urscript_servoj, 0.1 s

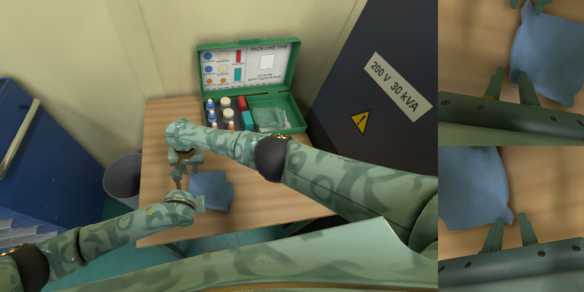R joints 53 -9 -76 39 78 -87 -98, 450 24 30, -7 0 -100, 13 99 -1, 27. L joints 30 21 -81 100 36 -93 101, 334 39 31, 37 -5 -93, -13 -99 0, 27. Torso joints 442. Base. Head -11 56. Camera 105 -14 687, 55 -11 -83, -20 -98 0
servoj([0.9182, -0.1565, -1.3347, 0.6723, 1.3579, -1.5191, -1.7184]) # right
rq_move(192) # right
servoj([0.5273, 0.3585, -1.4222, 1.7464, 0.6360, -1.6223, 1.7676]) # left
rq_move(193) # left
set_torso([0.442])
set_base([0.000, 0.000, 0.0000])
set_head([-0.1992, 0.9804])

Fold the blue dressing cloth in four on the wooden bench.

servoj([0.9227, -0.1483, -1.3309, 0.6988, 1.3649, -1.5415, -1.6893]) # right
rq_move(185) # right
servoj([0.5268, 0.3676, -1.4152, 1.7673, 0.6465, -1.6393, 1.7699]) # left
rq_move(186) # left
set_base([0.000, 0.000, 0.0005])
set_head([-0.1977, 0.9802])
